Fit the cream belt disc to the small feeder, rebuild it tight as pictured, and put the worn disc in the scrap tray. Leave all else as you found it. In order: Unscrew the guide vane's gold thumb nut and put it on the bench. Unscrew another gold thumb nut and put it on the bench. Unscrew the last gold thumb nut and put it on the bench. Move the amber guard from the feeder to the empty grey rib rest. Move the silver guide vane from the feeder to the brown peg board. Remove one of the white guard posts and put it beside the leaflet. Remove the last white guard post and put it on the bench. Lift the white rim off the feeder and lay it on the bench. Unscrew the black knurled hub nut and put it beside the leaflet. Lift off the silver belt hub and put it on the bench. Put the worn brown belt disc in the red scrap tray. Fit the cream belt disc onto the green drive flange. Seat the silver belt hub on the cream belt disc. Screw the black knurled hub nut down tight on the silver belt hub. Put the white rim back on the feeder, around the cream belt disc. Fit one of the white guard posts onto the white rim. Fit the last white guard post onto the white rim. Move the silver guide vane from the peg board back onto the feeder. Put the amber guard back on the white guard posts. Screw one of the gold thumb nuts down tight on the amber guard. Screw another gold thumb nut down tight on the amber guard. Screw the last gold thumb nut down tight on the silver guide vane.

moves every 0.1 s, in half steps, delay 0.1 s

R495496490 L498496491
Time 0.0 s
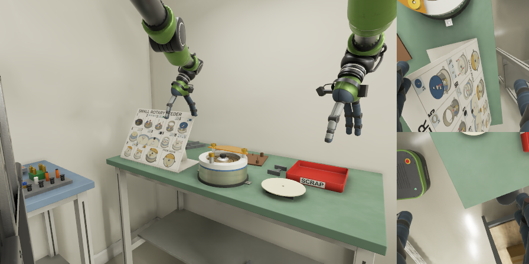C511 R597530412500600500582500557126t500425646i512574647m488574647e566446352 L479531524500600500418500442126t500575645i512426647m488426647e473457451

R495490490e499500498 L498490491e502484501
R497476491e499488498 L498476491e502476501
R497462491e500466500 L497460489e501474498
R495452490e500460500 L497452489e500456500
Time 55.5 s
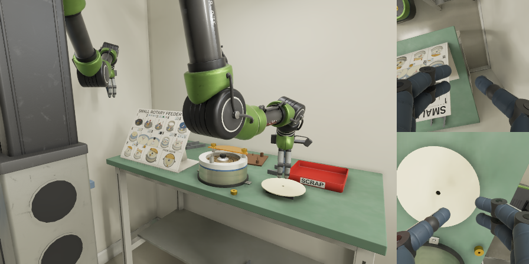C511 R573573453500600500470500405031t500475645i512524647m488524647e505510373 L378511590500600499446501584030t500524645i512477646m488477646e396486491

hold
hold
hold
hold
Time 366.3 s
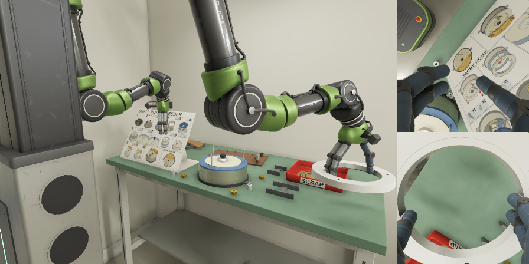C511 R609559420501600500401501486116t500431647i512564649m488564649e515508378 L459549526500600500504500600034t500526645i512475647m488475647e409512440

R390472601499490502500
R383486605499490502500
R382490609499490502500
R382494609502490501500
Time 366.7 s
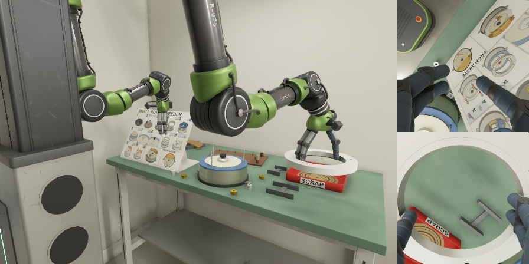C511 R591554436501600499402500480116t500431647i512564649m488564649e508510379 L458549527500600500504500600034t500526645i512475647m488475647e409512440

R384494609502490501500
R384494607502490501500
R384492607499490502500
R384492607499490502500
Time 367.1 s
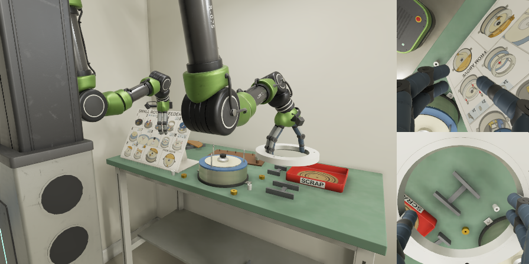C511 R572554454501600500403501475116t500431647i512564649m488564649e503510381 L458549527500600500504500600034t500526645i512475647m488475647e409512440

R384492607499490502500
R382492607502490501500
R382492607502490501500
R383492605502490501500
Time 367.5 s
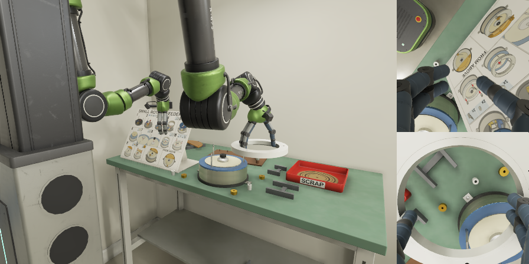C511 R553553473501600499405500470116t500431647i512564649m488564649e502509388 L458549527500600500504500600034t500526645i512475647m488475647e409512440

R385492605501490502500
R388492602499490502500
R394494598499490502500
R419504574
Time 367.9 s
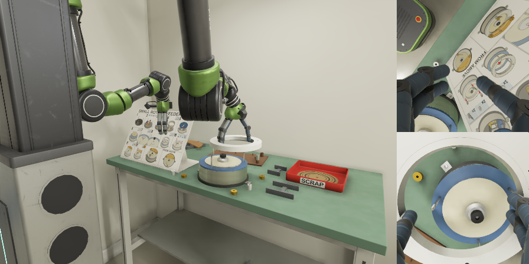C511 R533553490500600499407500464116t500431647i512564649m488564649e499506399 L458549527500600500504500600034t500526645i512475647m488475647e409512440

R447516545502496501500
R475522520
R491520503
R499512498
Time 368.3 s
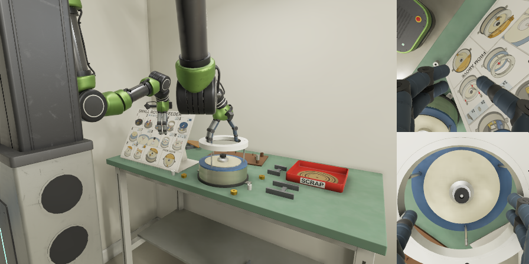C511 R524556499500600499408500462116t500431647i512564649m488564649e497503406 L458549527500600500504500600034t500526645i512475647m488475647e409512440

hold
hold
hold
hold
